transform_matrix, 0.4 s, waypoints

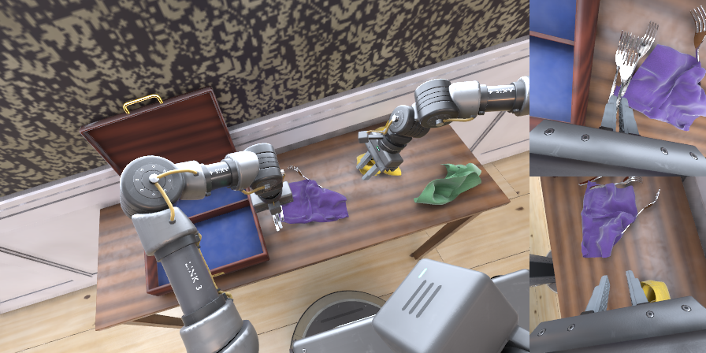R 505 -151 101, 0 42 -91, 100 -1 0, 30. L 483 139 68, 0 -1 -100, 0 -100 1, 7. Base. Camera 128 145 883, 51 -1 -86, -26 -95 -15
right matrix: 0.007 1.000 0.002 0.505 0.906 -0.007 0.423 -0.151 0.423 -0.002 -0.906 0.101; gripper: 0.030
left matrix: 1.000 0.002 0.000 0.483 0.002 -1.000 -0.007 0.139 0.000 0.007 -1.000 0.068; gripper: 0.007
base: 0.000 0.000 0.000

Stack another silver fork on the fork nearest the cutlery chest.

left matrix: 1.000 -0.007 0.001 0.484 -0.007 -1.000 -0.007 0.149 0.001 0.007 -1.000 0.038; gripper: 0.006
